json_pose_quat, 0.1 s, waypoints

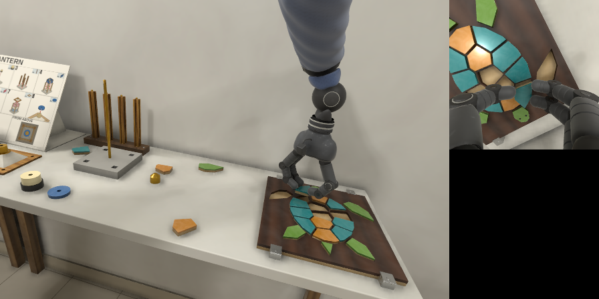R 499 -1029 47, -1 0 -100, 82 58 0, 25, tips 0 -26 159, 15 22 160, -15 22 160. Base. Camera -91 -711 409, 91 -13 -39, -9 -99 11
{"arm": {"position": [0.499, -1.029, 0.047], "rotation": [0.005, -0.459, -0.888, 0.000], "gripper": 0.025, "thumb": [0.000, -0.026, 0.159], "index": [0.015, 0.022, 0.160], "middle": [-0.015, 0.022, 0.160]}, "base": [0.000, 0.000, 0.000]}

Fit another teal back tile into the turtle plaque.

{"arm": {"position": [0.502, -1.033, 0.037], "rotation": [0.001, -0.478, -0.878, 0.002], "gripper": 0.010, "thumb": [0.000, -0.023, 0.158], "index": [0.015, 0.020, 0.160], "middle": [-0.015, 0.020, 0.159]}}
